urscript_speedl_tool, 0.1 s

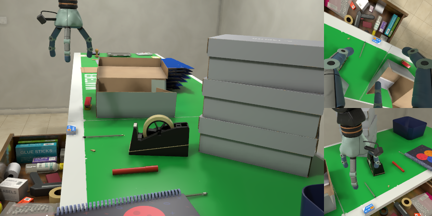R -303 159 1093, 0 100 0, -16 0 99, 123, tips 0 -70 147, 60 35 147, -60 35 147. Camera 432, 1 29 96, 100 -5 0

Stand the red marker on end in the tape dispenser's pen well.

speedl(in_tool([-0.125, -0.058, 0.020, 0.00, 0.01, 1.16]), a=5)
rq_move(65)
set_thumb([0.000, 0.013, 0.006])
set_index([-0.031, -0.012, 0.006])
set_middle([0.031, -0.012, 0.006])
